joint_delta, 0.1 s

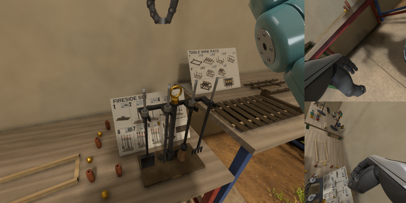R joints 140 11 -42 34 73 -108 -14, 614 -155 1221, 2 -1 -100, 72 69 1, 15, tips 15 31 124, 21 61 125, 4 61 125. L joints -46 2 37 99 95 -36 -87, 95 419 483, 0 0 -100, -100 0 0, 49, tips 15 -15 124, 21 -79 126, 4 -79 125. Torso joints 126. Base. Head -15 31. Camera 242 -24 1199, 83 -23 -51, -26 -96 0

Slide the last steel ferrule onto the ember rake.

R503495498492498502497485t501508498i500494498m500498499 L502501500497502499499500t500501500i500500500m500500500 B457481443 E500500
